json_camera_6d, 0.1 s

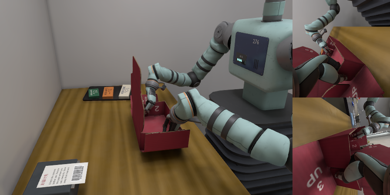R -9 68 967, -48 84 26, 19 39 -90, 0, tips 13 32 104, 18 41 105, 2 43 106. L 78 141 754, -26 90 34, 19 40 -90, 0, tips 11 -33 105, 21 -42 105, 4 -45 105. Base. Camera 481, 0 -91 -40
{"right": {"position": [-0.009, 0.068, 0.967], "rotation": [0.858, 0.382, 0.344, 0.187, 0.392, -0.901], "gripper": 0.000, "thumb": [0.013, 0.032, 0.104], "index": [0.018, 0.041, 0.105], "middle": [0.002, 0.043, 0.106]}, "left": {"position": [0.078, 0.141, 0.754], "rotation": [0.948, 0.164, 0.274, 0.191, 0.396, -0.898], "gripper": 0.000, "thumb": [0.011, -0.033, 0.105], "index": [0.021, -0.042, 0.105], "middle": [0.004, -0.045, 0.105]}, "base": [0.000, 0.000, 0.000]}

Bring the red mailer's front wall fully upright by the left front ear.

{"right": {"position": [-0.008, 0.073, 0.967], "rotation": [0.776, 0.500, 0.384, 0.188, 0.399, -0.898], "gripper": 0.000, "thumb": [0.020, 0.059, 0.090], "index": [0.015, 0.020, 0.093], "middle": [0.004, 0.039, 0.103]}, "left": {"position": [0.079, 0.146, 0.755], "rotation": [0.948, 0.166, 0.272, 0.190, 0.393, -0.900], "gripper": 0.000, "thumb": [0.016, -0.050, 0.098], "index": [0.017, -0.031, 0.101], "middle": [0.003, -0.041, 0.103]}, "base": [0.000, 0.000, 0.000]}
